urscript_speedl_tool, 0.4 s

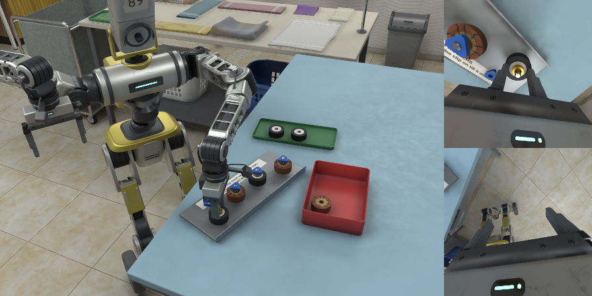R -452 610 885, 0 100 0, -89 0 -45, 110. L -50 832 855, 0 100 0, -24 0 -97, 40. Base. Camera 891, -3 59 81, 100 5 0

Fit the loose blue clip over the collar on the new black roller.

speedl(in_tool([0.000, 0.000, 0.000, 0.00, 0.00, 0.00]), a=5) # right
rq_move(0) # right
speedl(in_tool([-0.016, -0.019, -0.063, 0.00, 0.00, 0.00]), a=5) # left
rq_move(163) # left
set_base([0.000, 0.000, 0.000])
